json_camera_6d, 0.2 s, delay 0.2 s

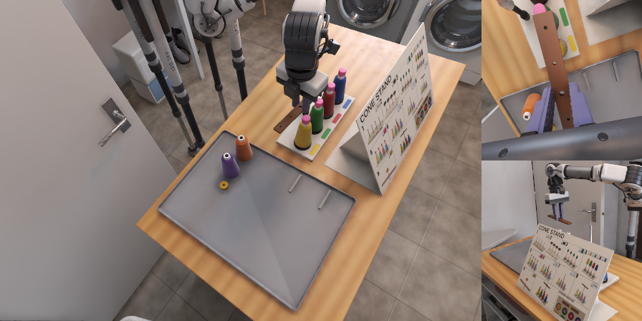R 153 -142 716, 18 43 89, 73 55 -41, 21. Base. Camera 820, -11 -50 -86
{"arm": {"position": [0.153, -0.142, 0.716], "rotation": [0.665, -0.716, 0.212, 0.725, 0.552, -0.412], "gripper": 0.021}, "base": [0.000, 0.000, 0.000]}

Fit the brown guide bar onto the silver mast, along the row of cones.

{"arm": {"position": [0.177, -0.245, 0.717], "rotation": [0.586, -0.772, 0.247, 0.792, 0.481, -0.376], "gripper": 0.000}, "base": [0.000, 0.000, 0.000]}
